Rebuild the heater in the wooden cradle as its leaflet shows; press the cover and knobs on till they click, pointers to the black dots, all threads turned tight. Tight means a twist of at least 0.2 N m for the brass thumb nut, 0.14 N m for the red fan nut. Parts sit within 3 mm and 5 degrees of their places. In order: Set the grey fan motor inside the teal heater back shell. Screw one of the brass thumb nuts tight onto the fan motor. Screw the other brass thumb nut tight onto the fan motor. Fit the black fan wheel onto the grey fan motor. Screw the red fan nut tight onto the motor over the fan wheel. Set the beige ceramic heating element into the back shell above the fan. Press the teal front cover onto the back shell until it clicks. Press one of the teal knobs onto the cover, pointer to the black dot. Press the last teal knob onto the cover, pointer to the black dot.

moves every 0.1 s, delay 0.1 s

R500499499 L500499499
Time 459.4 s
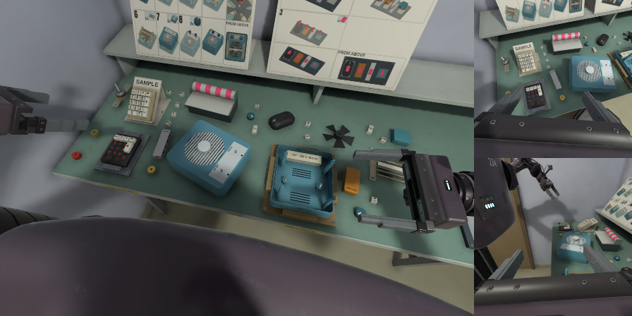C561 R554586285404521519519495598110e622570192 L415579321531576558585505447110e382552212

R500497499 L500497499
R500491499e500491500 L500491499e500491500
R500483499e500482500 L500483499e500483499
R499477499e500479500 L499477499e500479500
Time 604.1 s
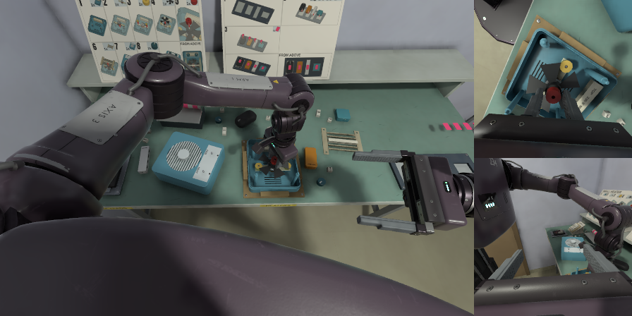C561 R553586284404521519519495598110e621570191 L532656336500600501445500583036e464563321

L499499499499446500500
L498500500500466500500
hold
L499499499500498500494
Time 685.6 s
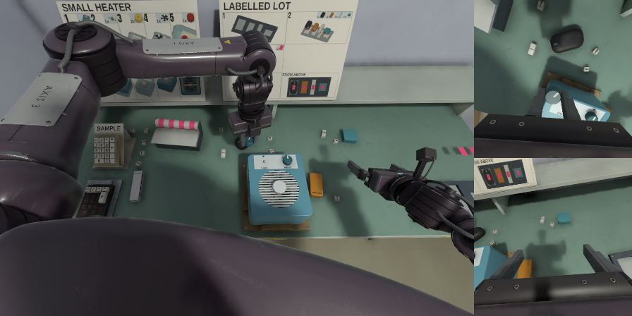C561 R597633320507565576600500491110e611590191 L514637339500600500588500547029e444552324

L526503474499470500500e528484500
L516509483500489500500e521489499
L507509491e513494499
L501506497e505496500
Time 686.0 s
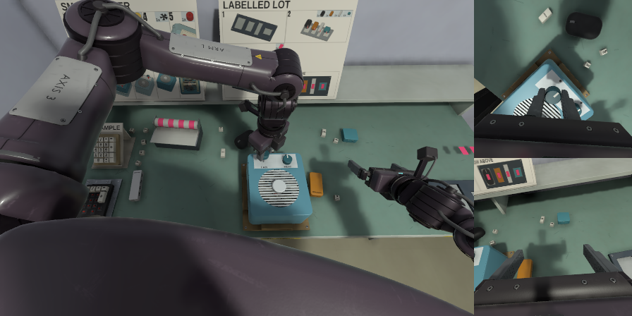C561 R597633320507565576600500491110e611589191 L522640331500600500572500569029e453546324

Le502498500
hold
hold
hold
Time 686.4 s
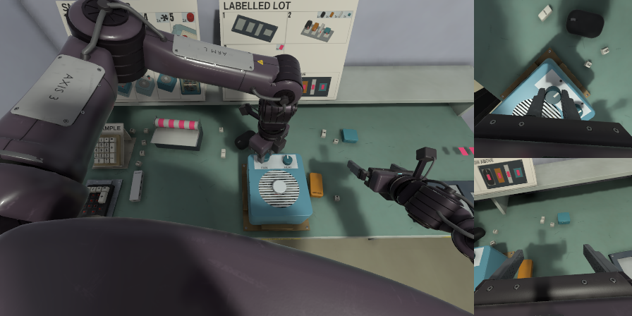C561 R597633320507565576600500491110e611590191 L522641331500600500572500569029e453546324

L499507500500501500500
L499513501500502500500
L499511500500502499500
L499505499
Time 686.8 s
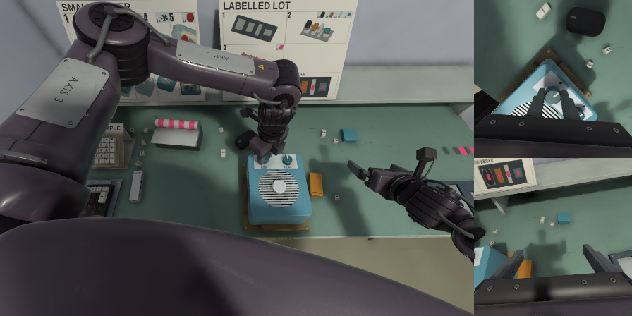C561 R597633320507565576600500491110e611590191 L522645331500600500574500567029e454548324

L498504499
L498504499
hold
hold
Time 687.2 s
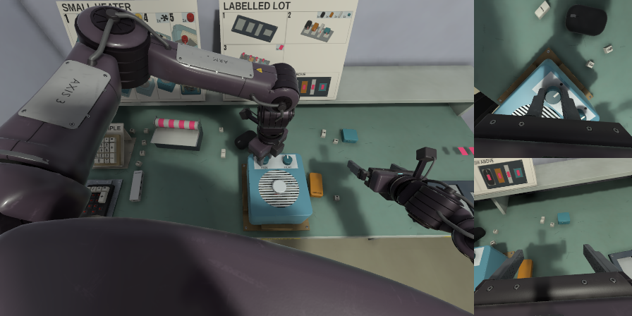C561 R597633320507564576600500491110e611590191 L522646331500600500574500567029e454548324

hold
hold
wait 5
L499501499
L499504499
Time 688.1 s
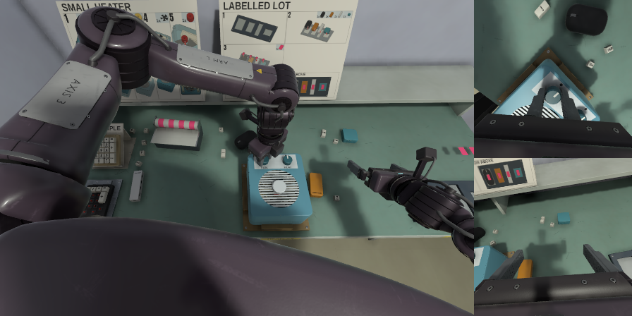C561 R597633320507565576600500491110e611590191 L522647331501600500574500567029e454549324

L499506500
L498507500
L498510500
L498513500
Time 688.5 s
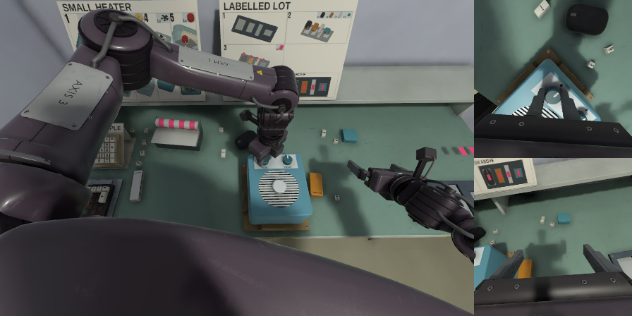C561 R597633320507564576600500491110e611590192 L522648332501600500574499567029e454550325

hold
hold
L499505500
L499501500
